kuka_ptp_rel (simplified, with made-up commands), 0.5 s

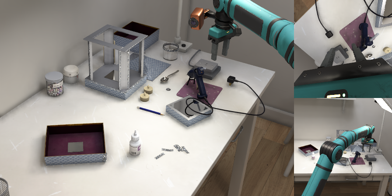R joints 39 33 59 0 88 -21, 768 -583 908, 0 0 -100, 32 95 0, 54. Camera 263 940 1714, 40 -74 -54, -87 -50 4

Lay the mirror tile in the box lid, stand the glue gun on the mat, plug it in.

PTP_REL {A1 3.04, A2 -0.33, A3 5.54, A4 0.28, A5 -5.19, A6 -16.46}
